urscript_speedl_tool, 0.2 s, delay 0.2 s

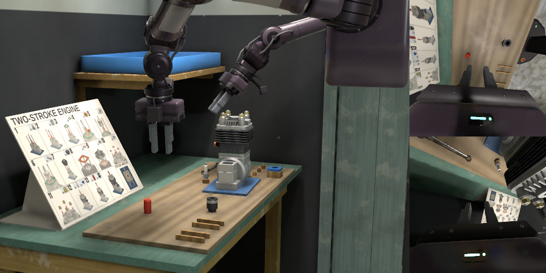R 31 248 1905, -62 77 -15, 24 0 -97, 30. L -105 291 1484, 3 99 10, 96 0 -30, 26. Base. Camera 475, 0 17 98, 100 0 0

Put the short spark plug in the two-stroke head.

speedl(in_tool([0.028, 0.077, 0.149, -0.98, -0.27, -0.95]), a=5) # right
rq_move(185) # right
speedl(in_tool([0.000, 0.000, 0.000, 0.00, 0.00, 0.00]), a=5) # left
rq_move(194) # left
set_base([0.000, 0.000, 0.00])
